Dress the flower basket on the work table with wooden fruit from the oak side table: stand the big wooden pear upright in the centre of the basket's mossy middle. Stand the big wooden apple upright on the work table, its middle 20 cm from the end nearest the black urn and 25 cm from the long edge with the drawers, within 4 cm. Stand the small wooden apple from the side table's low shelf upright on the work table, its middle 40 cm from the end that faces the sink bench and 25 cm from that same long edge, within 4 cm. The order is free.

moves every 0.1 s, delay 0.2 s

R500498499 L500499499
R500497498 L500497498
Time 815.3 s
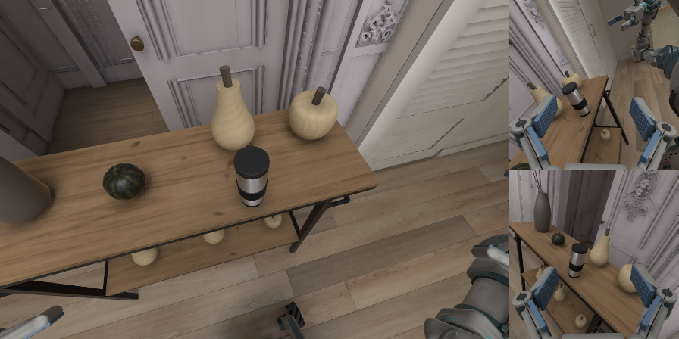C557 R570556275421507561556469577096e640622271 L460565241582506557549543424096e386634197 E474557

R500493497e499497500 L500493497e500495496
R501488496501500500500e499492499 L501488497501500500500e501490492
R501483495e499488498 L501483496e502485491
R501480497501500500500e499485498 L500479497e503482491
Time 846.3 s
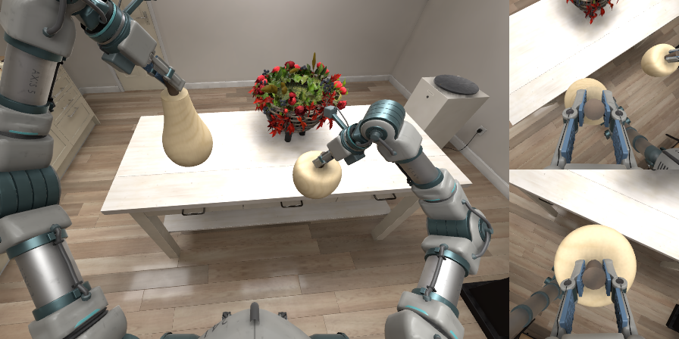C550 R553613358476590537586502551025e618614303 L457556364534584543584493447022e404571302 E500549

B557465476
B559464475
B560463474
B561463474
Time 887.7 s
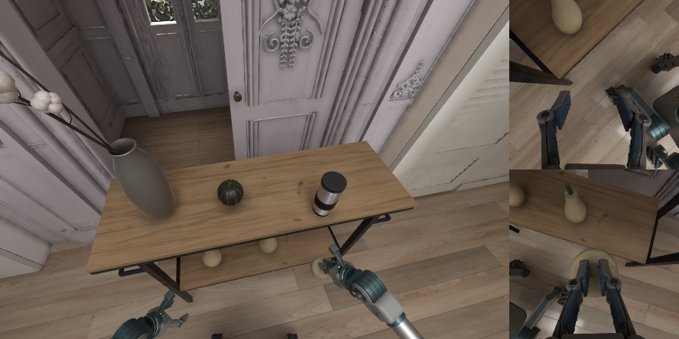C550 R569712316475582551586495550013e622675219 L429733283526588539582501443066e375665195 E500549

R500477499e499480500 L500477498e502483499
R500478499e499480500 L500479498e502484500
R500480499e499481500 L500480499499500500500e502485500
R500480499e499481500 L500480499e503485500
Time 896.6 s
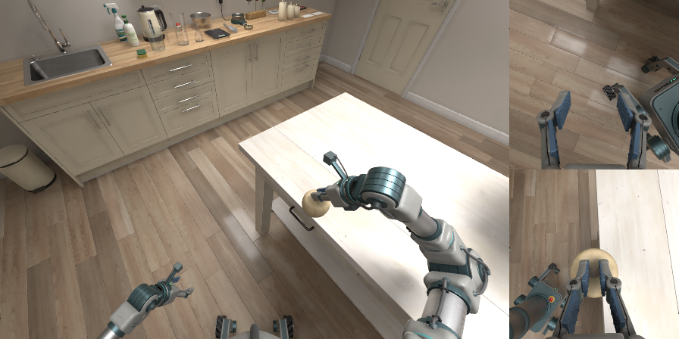C550 R550631340472583548583496556013e621635288 L429737303526589537582500443066e378672214 E500549

B509491479
B505494487
B502497494
hold
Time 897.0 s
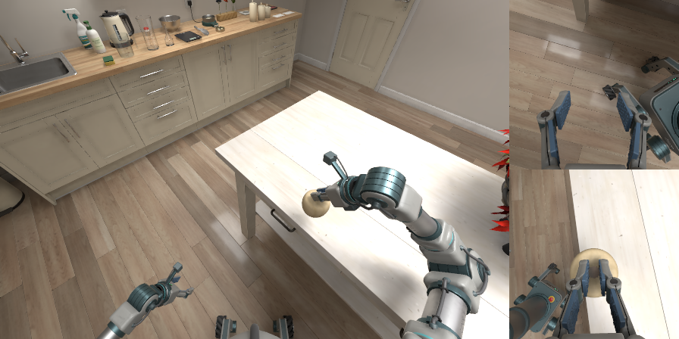C550 R550631340472583548583496556013e621635288 L429737304526589537582500443066e378672214 E500549

hold
hold
hold
hold
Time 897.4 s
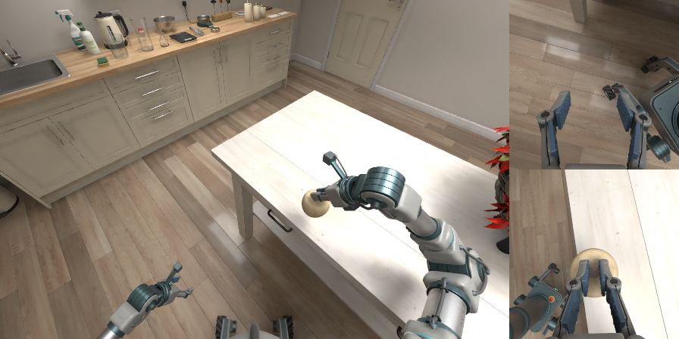C550 R550631340472583549583496556013e621635289 L429737304526589537582500443066e378672214 E500549

R503499511500502500500
R506500525500504500500
R508501538500506500500
R509502546501507500500
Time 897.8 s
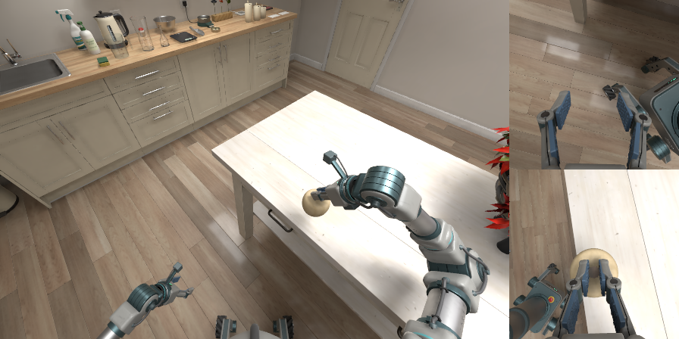C550 R551631343473583549584495555013e621635289 L429737304526589537582500443066e379672215 E500549

R510502550501508500500
R511502551501509500500
R512501552501509499500
R512501552502509499500
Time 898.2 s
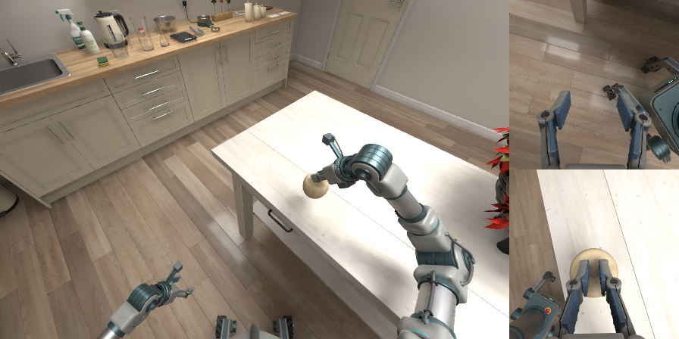C550 R555633362477583550589496546013e616635294 L429737304526589537582500443066e379672214 E500549

R511502552502509500500
R511505551501509500500
R509515543501508499500
R507524533502506499500
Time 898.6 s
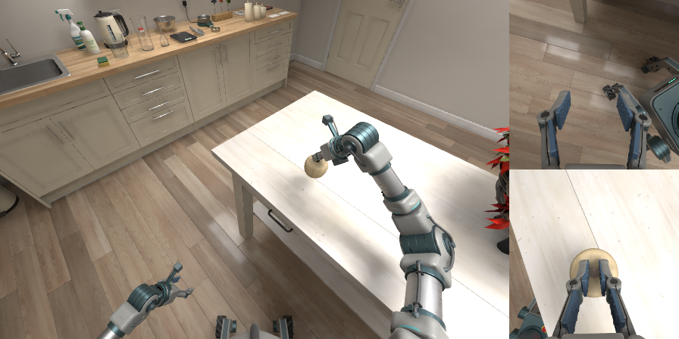C550 R560634385484583553594496534013e608632302 L429737304526589537582500443066e379672214 E500549

R505529518
R502529505
R501521499
R501513498
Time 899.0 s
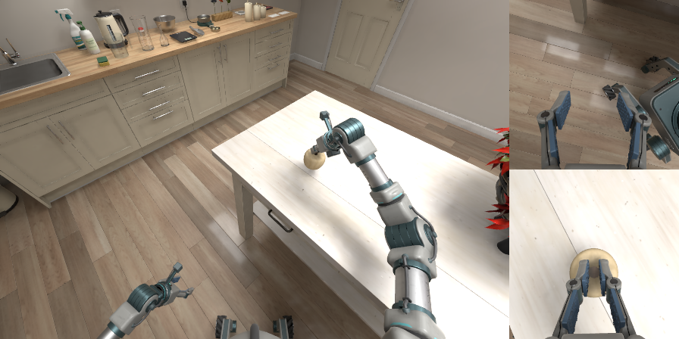C550 R564644399490583555596495526013e602634305 L429738304526589537582500443066e379672214 E500549

R500509498
R500508498
hold
R501504499499500501500
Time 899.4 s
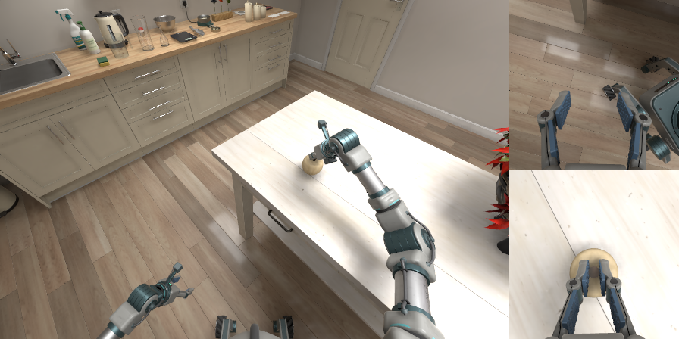C550 R564652400490583555596495526013e602638304 L429737304526589537582500443066e379672214 E500549

hold
hold
R500504499499500500533
hold
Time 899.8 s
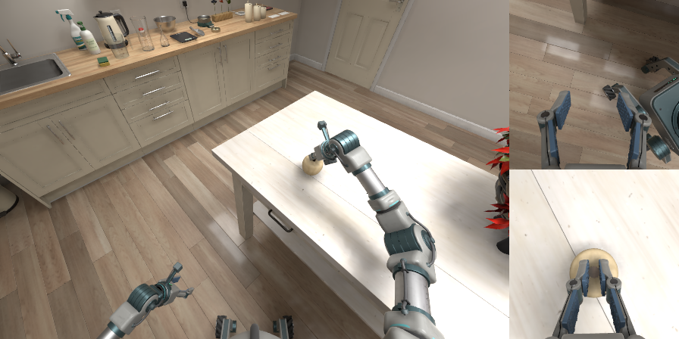C550 R564652400489582556596495526013e603638304 L429738304526589537582500443066e379672215 E500549

hold
R501501499
hold
hold
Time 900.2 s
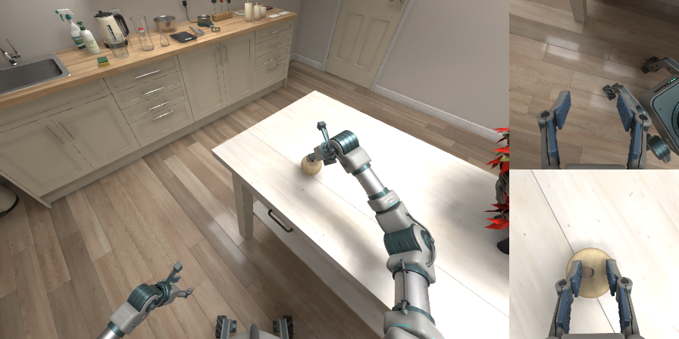C550 R564653400490582556596495526044e603639304 L429738304526589537582500443066e379672214 E500549

R501498498
R502489492
R503478485
R504466477
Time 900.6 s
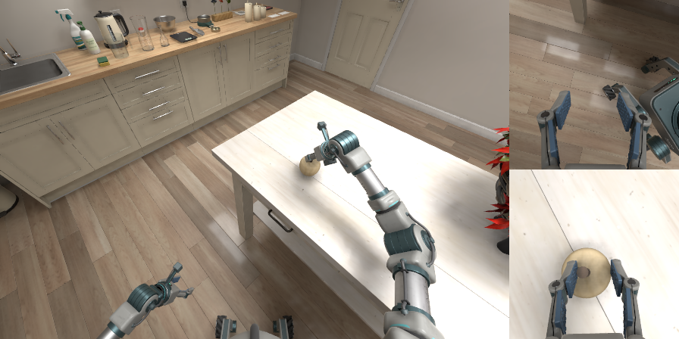C550 R564653399489583555596495526047e603638304 L429738304526589537582500443066e379672214 E500549

R505461470500500500521
R504464461
R502471455499500500537
R501476453e516497488
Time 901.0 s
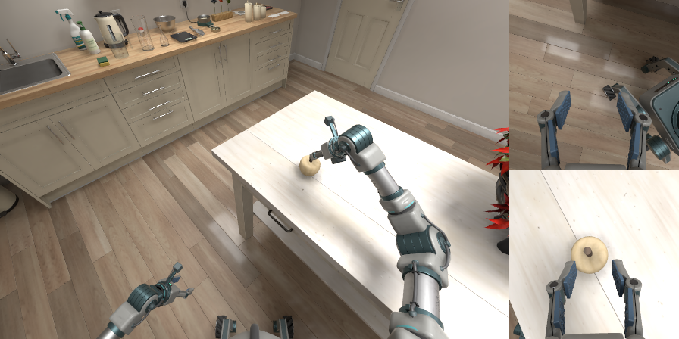C550 R565639388490582556596495526057e608635301 L429737304526589537582500443066e379672214 E500549

R500481456499500500512e513500489
R500487465
R500492476
R500496487
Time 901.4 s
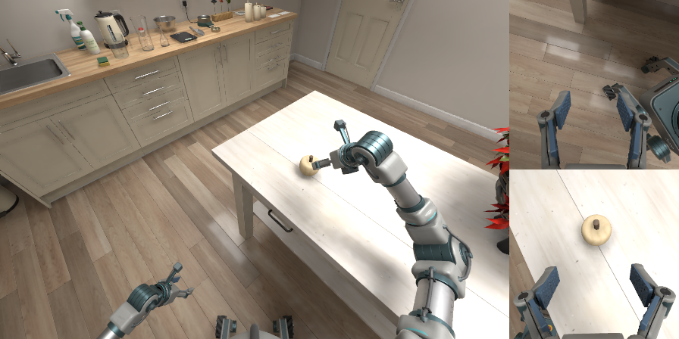C550 R565630370490582556596494526096e615633296 L429737304526589537582500443066e379672214 E500549

hold
hold
hold
R500498499
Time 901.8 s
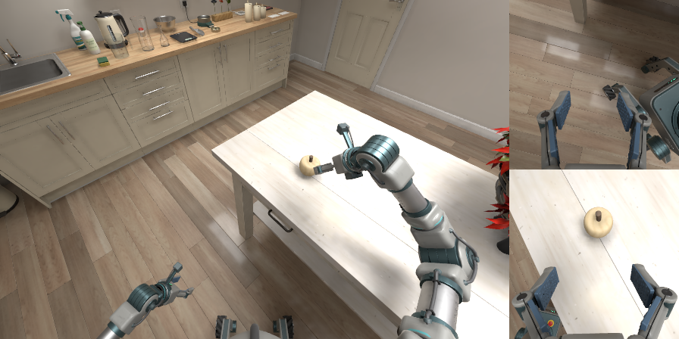C550 R565629365490583555596495526096e618632294 L429738304526589537582500443066e379672214 E500549

hold
hold
hold
hold
hold
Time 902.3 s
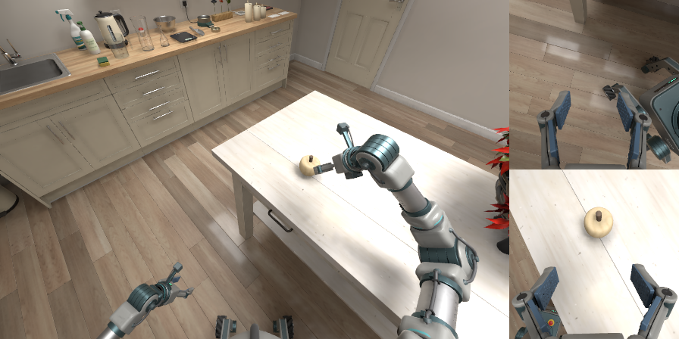C550 R565628365490583555596495526096e617632294 L429738304526589537582500443066e379672214 E500549

hold
hold
hold
hold
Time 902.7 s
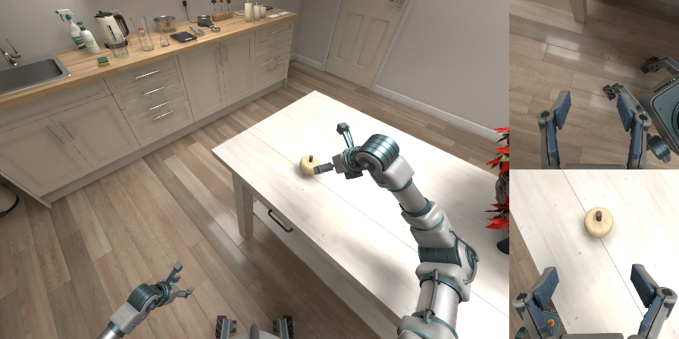C550 R565628365490583555596495526096e617632294 L429738304526589537582500443066e379672214 E500549

hold
hold
hold
hold
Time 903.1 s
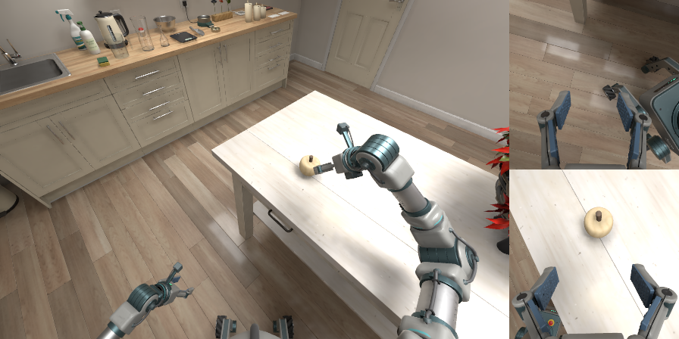C550 R565628365490583555596495526096e617632294 L429738304526589537582500443066e379672214 E500549

done
